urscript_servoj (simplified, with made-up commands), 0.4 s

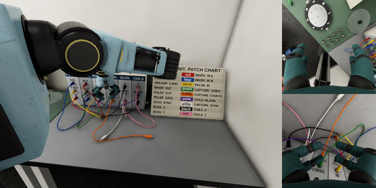R joints 5 75 -16 118 70 -87 -47, 383 -370 136, 2 -2 -100, 20 98 -2, 26, tips 19 -21 110, 19 21 110, -19 21 109, -19 -21 109. L joints 125 16 -124 69 -50 84 -32, 546 106 362, 0 0 -100, 29 -96 0, 112, tips 19 66 131, 19 -66 131, -19 -66 131, -19 66 131. Torso joints 768. Base. Camera -256 -198 520, 76 -44 -48, -49 -87 3
right: servoj([0.0845, 1.3037, -0.2816, 2.0597, 1.2171, -1.5233, -0.8191])
right: rq_move(196)
right: set_thumb([0.019, -0.021, 0.110])
right: set_index([0.019, 0.021, 0.110])
right: set_middle([-0.019, 0.021, 0.109])
right: set_ring([-0.019, -0.021, 0.109])
left: servoj([2.1840, 0.2798, -2.1658, 1.2092, -0.8778, 1.4608, -0.5649])
left: rq_move(0)
left: set_thumb([0.019, 0.066, 0.131])
left: set_index([0.019, -0.066, 0.131])
left: set_middle([-0.019, -0.066, 0.131])
left: set_ring([-0.019, 0.066, 0.131])
set_torso([0.768])
set_base([0.000, 0.000, 0.0000])

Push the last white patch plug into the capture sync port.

right: servoj([-0.1277, 1.5787, -0.3250, 2.2553, 1.2569, -1.2156, -1.4721])
right: set_ring([-0.019, -0.021, 0.110])
left: servoj([2.1844, 0.2800, -2.1660, 1.2105, -0.8785, 1.4597, -0.5643])
set_base([0.000, 0.000, -0.0001])
